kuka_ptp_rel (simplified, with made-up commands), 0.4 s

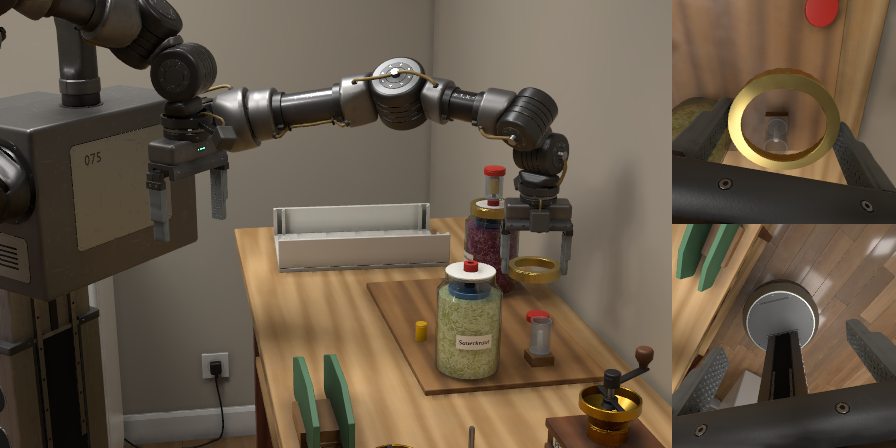R joints 153 15 -119 124 -46 45 -159, 371 -109 347, 0 0 -100, 0 -100 0, 110. L joints 106 27 -134 40 -77 37 40, 653 467 158, 0 0 -100, 88 48 0, 91. Torso joints 750. Base. Camera 1270 -1117 764, -52 80 -30, 84 55 0

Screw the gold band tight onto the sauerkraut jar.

R: PTP_REL {A1 0.07, A2 -0.09, A3 0.03, A4 -0.18, A5 -0.04, A6 0.19, A7 -0.06}
L: PTP_REL {A1 11.83, A2 -2.67, A3 -10.27, A4 4.53, A5 -2.97, A6 10.04, A7 3.95}
L: GRIP(81.0)
SET_torso({t1 -0.9})
